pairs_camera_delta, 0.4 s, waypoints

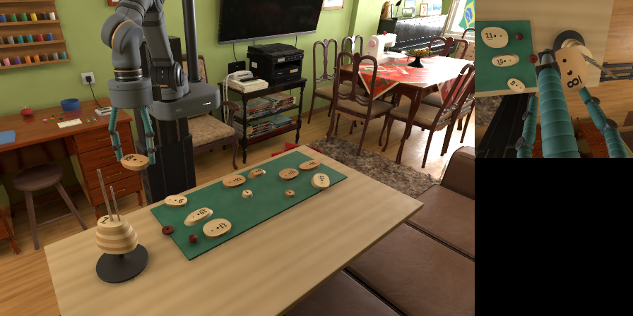R -258 -9 818, 1 91 41, -21 40 -89, 88. Base. Camera 1526, -1 -87 -49

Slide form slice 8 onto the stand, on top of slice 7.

position x=-82 y=-8 z=-41 rotation rx=-1.9 ry=-18.7 rz=-9.1 grip=-5 | base forward=+0 left=+0 turn_left=+0.0
